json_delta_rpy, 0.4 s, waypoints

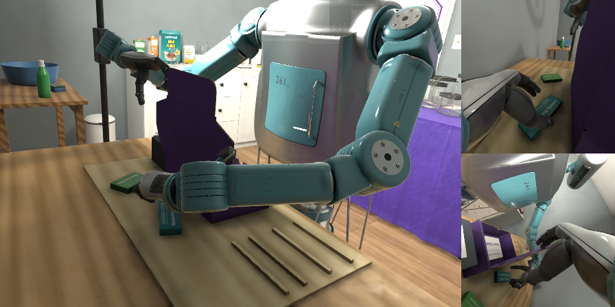R 445 -179 223, 13 67 -73, -55 66 51, 70, tips 15 5 125, 21 89 126, 4 89 125. L 514 71 57, -47 -51 -72, -62 77 -14, 62, tips 15 -8 125, 21 -85 126, 4 -86 125. Base. Camera 775 626 383, -55 -76 -34, -82 56 8

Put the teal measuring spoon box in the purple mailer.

{"right": {"position": {"x": -0.1, "y": 0.2, "z": 0.0}, "thumb": {"thumb_x": 0.1, "thumb_y": -0.3, "thumb_z": 0.0}, "index": {"index_x": 0.0, "index_y": 0.4, "index_z": -0.2}, "middle": {"middle_x": 0.0, "middle_y": -0.2, "middle_z": 0.0}}, "left": {"position": {"x": 0.1, "y": 0.8, "z": -35.4}, "rotation": {"roll": 0.1, "pitch": -0.3, "yaw": 0.1}, "thumb": {"thumb_x": 0.2, "thumb_y": 0.0, "thumb_z": 0.0}, "index": {"index_x": 0.0, "index_y": -0.2, "index_z": 0.0}, "middle": {"middle_x": -0.1, "middle_y": 0.1, "middle_z": 0.0}}}
